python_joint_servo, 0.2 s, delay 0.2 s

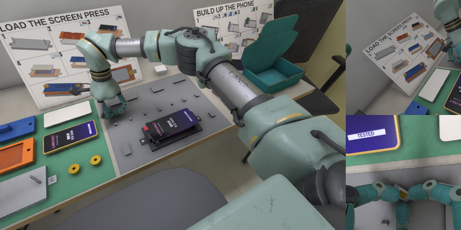R joints 91 11 -97 67 -107 100 -118, 559 -19 817, -13 11 -98, 77 -61 -17, 14, tips 0 -14 133, 14 8 134, -14 7 134. L joints 20 83 -19 126 -74 10 -116, 503 278 1046, 75 -66 -6, -66 -75 -1, 142, tips 0 82 147, 71 -41 147, -71 -41 147. Torso joints 256. Base. Head -27 49. Camera 95 -33 1288, 58 -30 -76, -45 -89 0
right.servo_j([1.580, 0.193, -1.695, 1.163, -1.875, 1.737, -2.058])
right.gripper.move(0.014)
right.move_thumb(0.000, -0.014, 0.133)
right.move_index(0.014, 0.008, 0.134)
right.move_middle(-0.014, 0.007, 0.134)
left.servo_j([0.357, 1.452, -0.332, 2.196, -1.288, 0.183, -2.031])
left.gripper.move(0.142)
left.move_thumb(0.000, 0.082, 0.147)
left.move_index(0.071, -0.041, 0.147)
left.move_middle(-0.071, -0.041, 0.147)
torso.move(0.256)
base.move(0.000, 0.000, 0.000)
head.move(-0.471, 0.855)

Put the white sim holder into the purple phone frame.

right.servo_j([1.606, 0.352, -1.652, 1.519, -1.946, 1.745, -1.524])
right.gripper.move(0.000)
right.move_index(0.005, 0.006, 0.128)
right.move_middle(-0.005, 0.006, 0.128)
left.servo_j([0.356, 1.451, -0.331, 2.195, -1.286, 0.184, -2.033])
